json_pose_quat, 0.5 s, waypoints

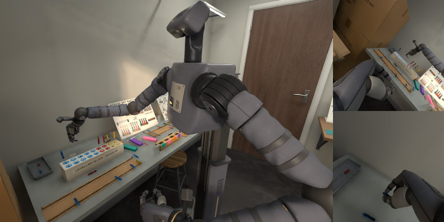R 636 -428 120, 14 5 -99, 51 -86 3, 0, tips 15 36 125, 16 57 126, 7 44 71, -10 41 64, -21 40 58. L 281 162 151, -17 -96 -24, -99 16 5, 6, tips 15 -32 125, 15 -62 125, 7 -44 74, -10 -40 66, -21 -39 59. Base. Camera 383 577 603, -34 -88 -32, -94 35 1
{"right": {"position": [0.636, -0.428, 0.120], "rotation": [0.005, -0.961, -0.264, -0.076], "gripper": 0.000, "thumb": [0.015, 0.036, 0.125], "index": [0.016, 0.057, 0.126], "middle": [0.007, 0.044, 0.071], "ring": [-0.010, 0.041, 0.064], "little": [-0.021, 0.040, 0.058]}, "left": {"position": [0.281, 0.162, 0.151], "rotation": [0.482, 0.521, -0.590, 0.385], "gripper": 0.006, "thumb": [0.015, -0.032, 0.125], "index": [0.015, -0.062, 0.125], "middle": [0.007, -0.044, 0.074], "ring": [-0.010, -0.040, 0.066], "little": [-0.021, -0.039, 0.059]}, "base": [0.000, 0.000, 0.000]}

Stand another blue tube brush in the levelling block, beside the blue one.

{"right": {"position": [0.621, -0.360, 0.206], "rotation": [0.065, -0.908, -0.234, -0.341], "thumb": [0.015, 0.039, 0.124], "index": [0.017, 0.055, 0.125], "middle": [0.007, 0.044, 0.072]}, "left": {"gripper": 0.007, "index": [0.015, -0.063, 0.125], "middle": [0.007, -0.044, 0.073]}}
